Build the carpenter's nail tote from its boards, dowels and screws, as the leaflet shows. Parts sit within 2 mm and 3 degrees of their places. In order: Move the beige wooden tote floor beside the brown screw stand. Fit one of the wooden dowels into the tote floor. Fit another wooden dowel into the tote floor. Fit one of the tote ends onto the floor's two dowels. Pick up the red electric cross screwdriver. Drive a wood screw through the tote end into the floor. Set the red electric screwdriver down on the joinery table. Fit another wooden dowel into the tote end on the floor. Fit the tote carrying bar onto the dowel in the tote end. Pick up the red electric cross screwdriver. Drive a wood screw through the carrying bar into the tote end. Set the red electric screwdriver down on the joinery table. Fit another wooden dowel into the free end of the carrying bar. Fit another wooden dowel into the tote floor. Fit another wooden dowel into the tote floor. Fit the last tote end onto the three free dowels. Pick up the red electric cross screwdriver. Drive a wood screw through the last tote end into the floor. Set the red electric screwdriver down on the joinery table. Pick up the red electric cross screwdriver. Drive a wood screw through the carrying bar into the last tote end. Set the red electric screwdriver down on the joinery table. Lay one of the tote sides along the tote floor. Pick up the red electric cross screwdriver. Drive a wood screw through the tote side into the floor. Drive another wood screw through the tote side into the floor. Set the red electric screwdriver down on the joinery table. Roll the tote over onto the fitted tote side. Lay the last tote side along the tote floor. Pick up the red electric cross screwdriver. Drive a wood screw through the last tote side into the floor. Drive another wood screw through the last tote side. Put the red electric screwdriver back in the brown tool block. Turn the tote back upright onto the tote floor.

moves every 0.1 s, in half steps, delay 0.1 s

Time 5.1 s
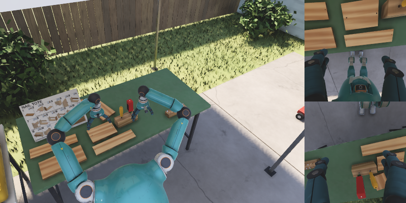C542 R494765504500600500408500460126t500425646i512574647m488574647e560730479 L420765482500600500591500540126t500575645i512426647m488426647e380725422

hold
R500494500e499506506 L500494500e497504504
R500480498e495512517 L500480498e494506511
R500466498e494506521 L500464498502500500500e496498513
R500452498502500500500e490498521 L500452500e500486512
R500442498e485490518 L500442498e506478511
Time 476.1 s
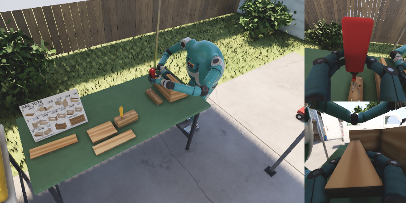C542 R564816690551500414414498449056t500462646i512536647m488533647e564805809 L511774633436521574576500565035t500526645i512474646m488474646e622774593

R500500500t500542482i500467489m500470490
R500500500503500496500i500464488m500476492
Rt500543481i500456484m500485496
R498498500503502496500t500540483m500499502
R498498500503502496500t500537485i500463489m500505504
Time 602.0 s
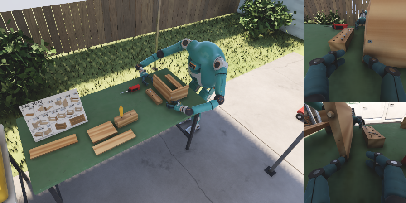C542 R508826680554527421417501444050t500467645i512533646m488533646e535793770 L557826605436527572576504565045t500529644i512467646m488467646e662796590

R503500494 L497500508t500510502
R498500500 L502500500t500511502
R495500507t500498501 L507500493t500511502
R492500513t500499501 L510500488
R489500516 L511500482t500501500
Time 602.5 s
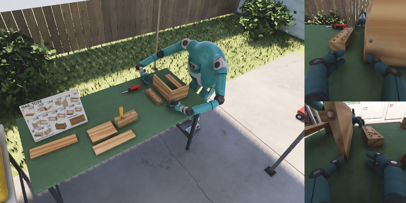C542 R507826682554527420417501444052t500465646i512533646m488533646e535793770 L558826604436527572576504565056t500540646i512467646m488467646e662796590

R489500516 L512500480t500495499
R491500515 L511500484t500494499
R494500509 L506500491
hold
hold
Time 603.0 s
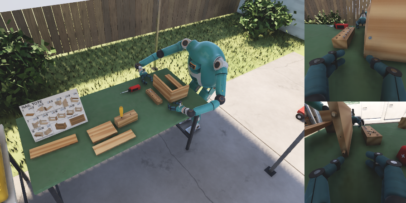C542 R505826685554527420417501444051t500465646i512533646m488533646e535792771 L560826600436527572575504566051t500535646i512467646m488467646e663796590

R494488509 L509492485t500499500
R490474521 L522482475
R498450524 L543468487
R514430523 L556458514e574476484
R525416520e503466565 L566452531e588470487
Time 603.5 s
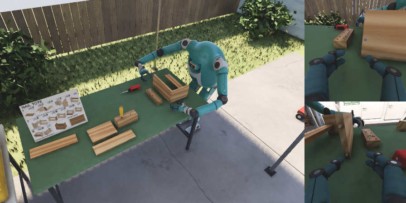C542 R505816689554527420417501444051t500465646i512533646m488533646e535789778 L568820599436527572575504566050t500534646i512467646m488467646e673792587

R529412519e504460562 L566452540e585470492
R530410517 L551462533
R530410517 L534476524
R528410517 L516486513
R530410517 L506494503
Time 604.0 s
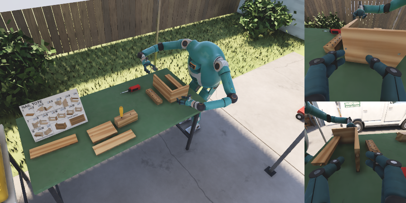C542 R513792694554528420417501444051t500465646i512533646m488533646e536778793 L580811606436527572575504566050t500534646i512467646m488467646e688786586

R528414517
R526422517e506474525
R520440512e505486517
R513460508
R505478505
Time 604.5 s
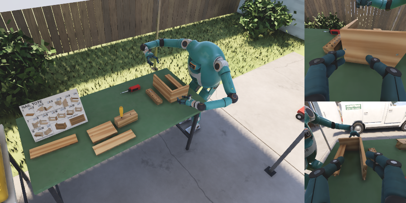C542 R519774698554528420417501444051t500465646i512533646m488533646e537771800 L580811606436527572575504565050t500534646i512467646m488467646e688786586

hold
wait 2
B500501500
B499503500
R500500498 B497507500
B496510500
